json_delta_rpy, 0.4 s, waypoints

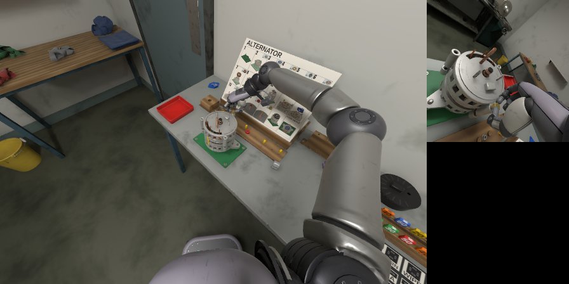R 592 -141 156, 0 -1 -100, 24 97 0, 1, tips 15 31 90, 15 53 91, 6 37 59, -8 34 52. Base. Head -6 54. Camera 124 -9 612, 58 -6 -81, -10 -100 0

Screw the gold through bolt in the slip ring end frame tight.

{"arm": {"rotation": {"roll": -0.1, "pitch": -0.1, "yaw": -42.3}, "grip": 0.00, "thumb": {"thumb_x": 1.0, "thumb_y": 9.9, "thumb_z": -5.5}, "index": {"index_x": 1.9, "index_y": -11.1, "index_z": -5.5}, "middle": {"middle_x": 0.0, "middle_y": 0.0, "middle_z": -2.7}, "ring": {"ring_x": 0.0, "ring_y": 0.0, "ring_z": -2.7}}, "base": {"forward": 0.1, "left": 0.0, "turn_left": 0.0}}
